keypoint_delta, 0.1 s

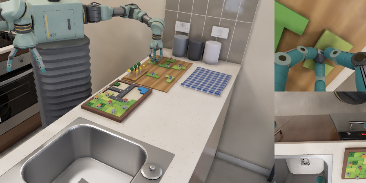R -445 460 999, 0 100 0, 87 0 50, 142, tips 0 -82 147, 71 41 147, -71 41 147. L 154 664 1627, 0 100 1, -85 0 -52, 15, tips 0 16 146, 13 -7 145, -14 -9 146. Base. Camera 694, 2 49 87, 100 -5 0

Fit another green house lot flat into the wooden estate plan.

R500500500 L499499500513499508487499493t500496499i498501500m503503499 B500500500
